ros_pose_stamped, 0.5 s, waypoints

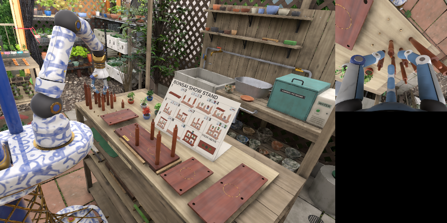R 403 280 153, 0 0 -100, -13 99 0, 35, tips 0 -25 147, 22 13 147, -22 13 147. Base. Camera -54 -847 640, 60 66 -46, 77 -64 8
pose: {position: {x: 0.4032, y: 0.2795, z: 0.1530}, orientation: {x: -0.067, y: 0.998, z: -0.002, w: 0.002}}
gripper: {position: 0.0349}
thumb: {thumb_x: 0.0000, thumb_y: -0.0254, thumb_z: 0.1468}
index: {index_x: 0.0222, index_y: 0.0126, index_z: 0.1465}
middle: {middle_x: -0.0220, middle_y: 0.0127, middle_z: 0.1466}
base: {forward: 0.0000, left: 0.0000, turn_left: 0.000}

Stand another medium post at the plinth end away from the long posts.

pose: {position: {x: 0.4032, y: 0.2789, z: 0.1162}, orientation: {x: -0.067, y: 0.998, z: -0.002, w: 0.005}}
gripper: {position: 0.0216}
thumb: {thumb_x: 0.0000, thumb_y: -0.0189, thumb_z: 0.1470}
index: {index_x: 0.0150, index_y: 0.0085, index_z: 0.1466}
middle: {middle_x: -0.0169, middle_y: 0.0095, middle_z: 0.1468}
base: {forward: 0.0000, left: -0.0001, turn_left: 0.000}
